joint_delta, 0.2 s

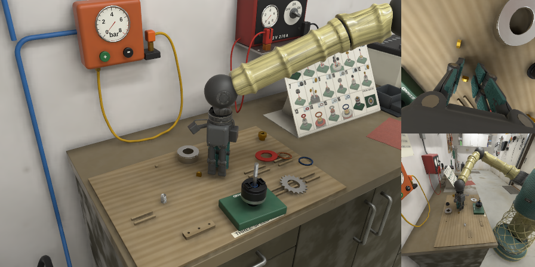R joints 124 42 43 102 -68 -64 21, 753 -271 34, 0 0 -100, 40 -92 0, 27. Torso joints 591. Camera 251 450 654, 53 -68 -51, -78 -62 1

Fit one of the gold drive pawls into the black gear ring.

R500500500500501500500473
